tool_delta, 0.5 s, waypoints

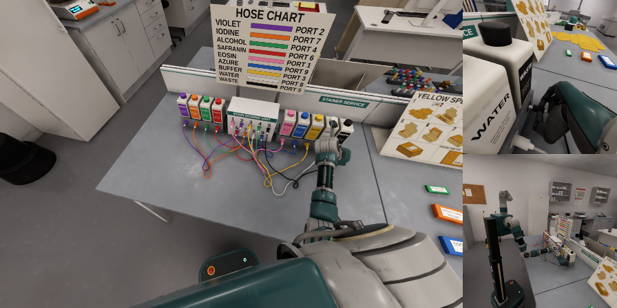R 485 665 444, 12 88 46, 97 -1 -25, 1, tips 17 35 106, 18 57 108, 7 45 62, -10 44 55, -22 42 50. Base. Head -15 56. Camera 1515, 0 83 56, 100 0 0

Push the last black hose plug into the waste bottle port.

R508498501496500508499t505527481i506475481m500500500r500499501l500499501 B500500500
